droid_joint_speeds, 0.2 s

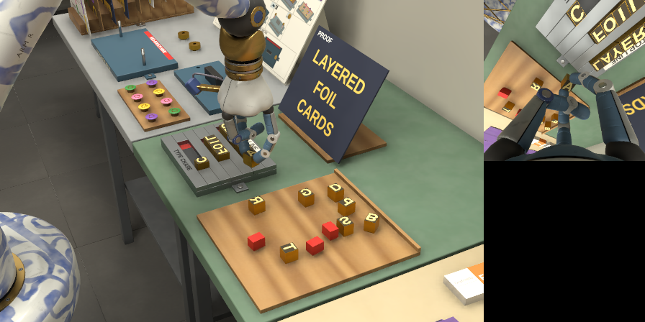R joints 17 35 10 96 -7 50 4, 545 -82 69, 0 0 -100, 99 -14 0, 28, tips 0 29 103, 17 8 148, -16 8 147. Torso joints 539. Base. Camera -186 -734 689, 62 56 -54, 65 -76 -4

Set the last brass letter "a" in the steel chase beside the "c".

[-0.45, -0.06, -0.35, 0.09, 0.31, -0.06, 1.55, 0.91, 0.000, 0.000, 0.000, 0.000, 0.000, 0.000, 0.000, 0.000, 0.000, 0.000, 0.000, 0.000, 0.00]
